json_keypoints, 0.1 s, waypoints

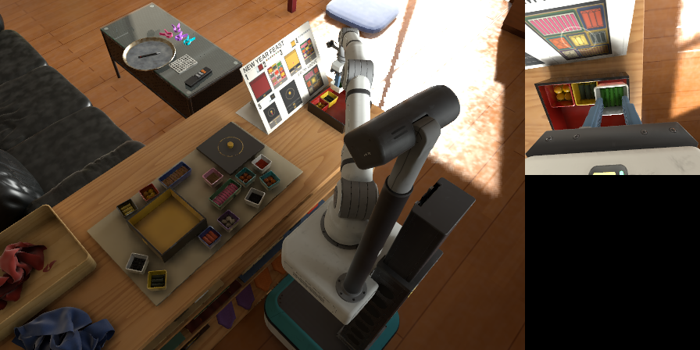R 535 -565 92, 0 0 -100, 1 -100 0, 34. Base. Camera -212 643 1308, 42 -41 -81, -70 -71 0
{"arm": {"points": [534.8, -564.0, 211.6, 534.7, -537.7, 91.5, 535.3, -591.5, 91.8]}, "base": [0.0, 0.0, 0.000]}

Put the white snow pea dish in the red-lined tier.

{"arm": {"points": [535.3, -564.5, 197.8, 535.2, -536.4, 77.6, 535.8, -593.8, 77.9]}, "base": [0.7, 0.0, 0.000]}
